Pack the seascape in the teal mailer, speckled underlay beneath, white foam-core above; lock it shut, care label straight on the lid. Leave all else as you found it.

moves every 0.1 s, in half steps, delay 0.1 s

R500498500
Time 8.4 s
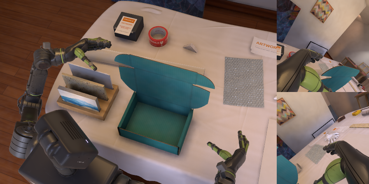C558 R557793383474534590596496529096t515488623i521606624m504606625r487607622l472604602e514840300 L445758458590520461458512410096t515512623i521394624m504394625r487393622l472396602e359820440

R500496500 L500496500
R500486500e500488500 L499486502e500488500
R499474502e497476500 L499474502e498476499
R499464502e497464500 L497464500e498466499
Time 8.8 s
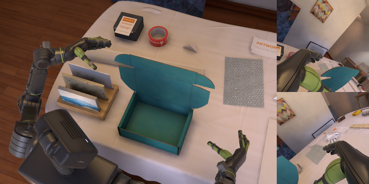C558 R557791383474534590596496529096t515488623i521606624m504606625r487607622l472604602e514839300 L445756458590520461458512410096t515512623i521394624m504394625r487393622l472396602e359819440

R497456500e501458498 L498458499e500458500
R498446499e508452499 L500448500e501450506
R500448500e507454501 L500448500e501450506
R500454500e502458501 L499454502e502456501
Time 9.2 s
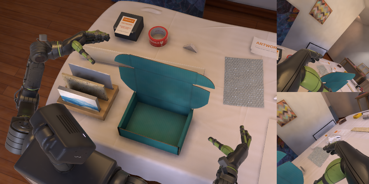C558 R557781383474534590596496529096t515488623i521606624m504606625r487607622l472604602e515830300 L445746458590520461458512410096t515512623i521394624m504394625r487393622l472396602e359809441

R500458500e499460502 L499458502e501460498
R500458500e500458500 L500458500e500460500
R499458502e501458498 L500458500e500458500
R499456502e500458500 L498456499e500458500
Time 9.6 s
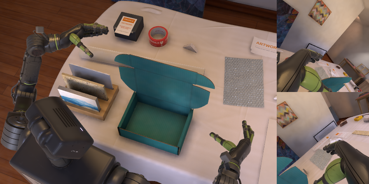C558 R557772383474534590596496529096t515488623i521606624m504606625r487607622l472604602e516820300 L445737458590520461458512410096t515512623i521394624m504394625r487393622l472396602e359800441

R498456499e499458502 L498456499e500458500
R498456499e500458500 L498458499e500458500
R498458499e500460500 L499458502e500460500
R499458502e500460500 L499460502e500460500
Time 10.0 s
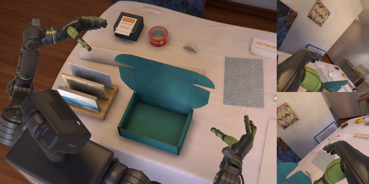C558 R557763383474534590596496529096t515488623i521606624m504606625r487607622l472604602e516811300 L445728458590520461458512410096t515512623i521394624m504394625r487393622l472396602e359791441

R499458502e500460500 L498458499e500460500
R498460499e497460500 L498460499e498462499
R498458499e497460500 L498458499e500460500
R498458499e497460500 L498460499e500460497
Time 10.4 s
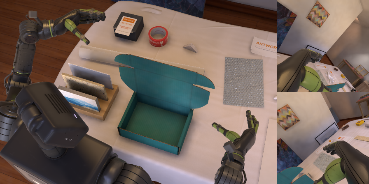C558 R557754383474534590596496529096t515488623i521606624m504606625r487607622l472604602e516802300 L445719458590520461458512410096t515512623i521394624m504394625r487393622l472396602e359782441

R498464499e493462499 L498464499e499466494
R498476499e488472499 L498476499e498474493
Re493486499 L498488499
hold
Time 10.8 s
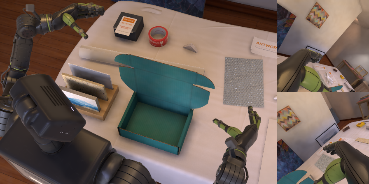C558 R557748383474534590596496529096t515488623i521606624m504606625r487607622l472604602e514795300 L445713458590520461458512410096t515512623i521394624m504394625r487393622l472396602e359775440

hold
hold
hold
hold
R498496499 B495497502
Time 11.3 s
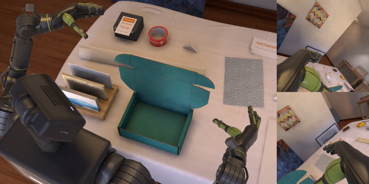C558 R557748383474534590596496529096t515488623i521606624m504606625r487607622l472604602e514794300 L445713458590520461458512410096t515512623i521394624m504394625r487393622l472396602e359774440

B485490506
L498496493 B474482511
B464475516
B456469519
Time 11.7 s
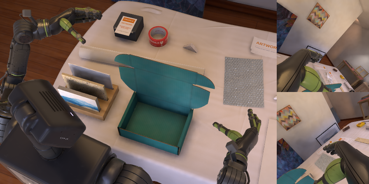C558 R556748378472535589595496531096t515488623i521606624m504606625r487607622l472604602e515794294 L443713450591520463460512409096t515512623i521394624m504394625r487393622l472396602e357774432

B451466520
B451466521
B454468520
B459471518
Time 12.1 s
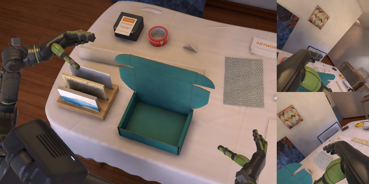C558 R558748359466534588593496537096t515488623i521606624m504606625r487607622l472604602e521794276 L440712424593520469466512407096t515512623i521394624m504394625r487393622l472396602e355774404

B468477514
B478485509
B490494504
hold
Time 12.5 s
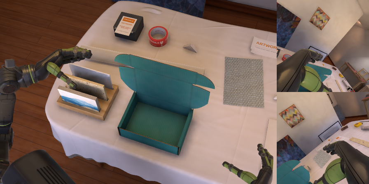C558 R559748348463534586591496541096t515488623i521606624m504606625r487607622l472604602e526794262 L439712409594520472469513406096t515512623i521394624m504394625r487393622l472396602e355774383

hold
hold
hold
hold
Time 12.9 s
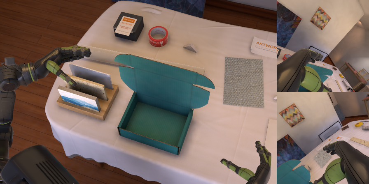C558 R558748351463534586591496541096t515488623i521606624m504606625r487607622l472604602e526794262 L438713412594520472470512405096t515512623i521394624m504394625r487393622l472396602e355774382

hold
hold
hold
E501500
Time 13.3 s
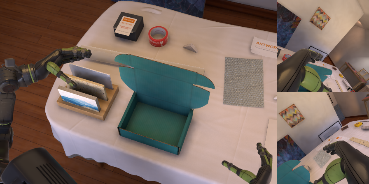C558 R559748349463534586591496541096t515488623i521606624m504606625r487607622l472604602e526794262 L438712410594520472469512406096t515512623i521394624m504394625r487393622l472396602e355774382

E514494
E540482
E569470
E584463
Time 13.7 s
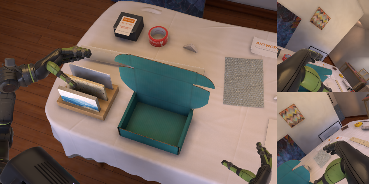C558 R559748350463534586591496541096t515488623i521606624m504606625r487607622l472604602e526794262 L438713410594520472469512406096t515512623i521394624m504394625r487393622l472396602e355774382

E578466
E552477
hold
hold
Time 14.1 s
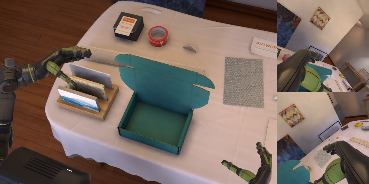C558 R559748350463534586591496541096t515488623i521606624m504606625r487607622l472604602e526794262 L438713411594520472469512406096t515512623i521394624m504394625r487393622l472396602e355774382

hold
hold
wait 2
R500506517t500505501i500495501m500494500r500494500l500496502 L491516510502500506500t500495501i500505501m500506500r500506500l500504502
R502516538497498499500t500512501i500488501m500488500r500488500l500491505 L483538524503502512500t500489501i500512501m500512500r500512500l500509505
